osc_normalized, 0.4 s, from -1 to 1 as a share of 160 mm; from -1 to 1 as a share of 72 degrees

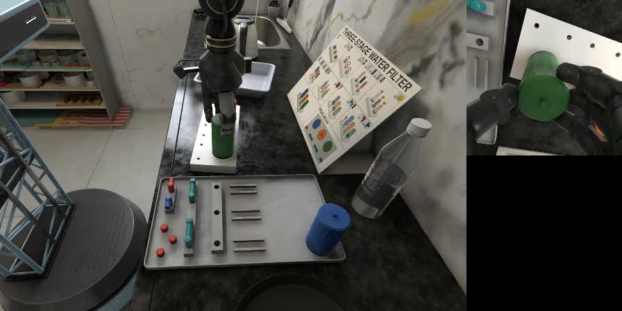R 656 -93 141, 1 1 -100, -12 99 1, 54, tips 0 -40 176, 30 21 178, 0 36 178, -30 22 178. Base. Camera 619 -618 516, 9 72 -69, 99 -10 3

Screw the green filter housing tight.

[0.007, -0.002, -0.002, 0.003, -0.004, -0.625, 0.49, 0.000, 0.000, 0.000, 0.000, 0.000, 0.000, 0.000, 0.000, 0.000, 0.000, 0.000, 0.000, 0.000, 0.000, 0.000]
